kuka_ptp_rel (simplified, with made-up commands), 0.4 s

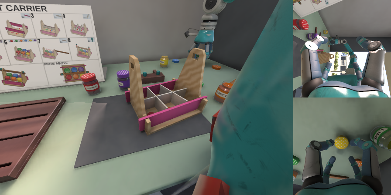R joints 72 113 -105 97 -72 57 -56, 282 -649 31, -1 0 -100, -70 -72 1, 55, tips 0 -34 123, 34 0 123, 0 35 123, -34 0 123. L joints 30 24 -27 124 77 -44 -159, 388 -20 216, 18 -98 -1, 70 12 70, 91, tips 0 52 123, 52 0 123, 0 -52 123, -53 0 123. Torso joints 396. Base. Head -49 38. Camera 134 -65 183, 52 -60 -61, -75 -66 0

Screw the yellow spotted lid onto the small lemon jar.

R: PTP_REL {A1 -0.82, A2 -1.31, A3 -0.51, A4 -0.48, A5 0.07, A6 -1.54, A7 0.35}
R: GRIP(55.5)
L: GRIP(91.3)
